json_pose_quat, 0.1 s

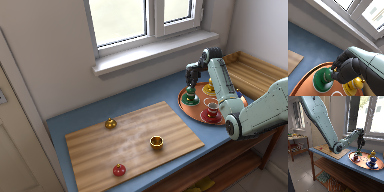R 675 -224 874, 0 0 -100, 95 -31 0, 5, tips 20 42 149, 31 66 150, 8 66 150, -14 50 73. Base. Camera -27 502 1543, 69 -41 -60, -54 -84 -4
{"arm": {"position": [0.675, -0.224, 0.874], "rotation": [0.001, 0.808, 0.589, 0.001], "gripper": 0.005, "thumb": [0.020, 0.042, 0.149], "index": [0.031, 0.066, 0.150], "middle": [0.008, 0.066, 0.150], "ring": [-0.014, 0.050, 0.073]}, "base": [0.000, 0.000, 0.000]}

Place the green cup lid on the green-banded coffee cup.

{"arm": {"position": [0.675, -0.224, 0.873], "gripper": 0.006, "thumb": [0.020, 0.041, 0.149], "index": [0.031, 0.067, 0.150], "middle": [0.008, 0.067, 0.150]}}
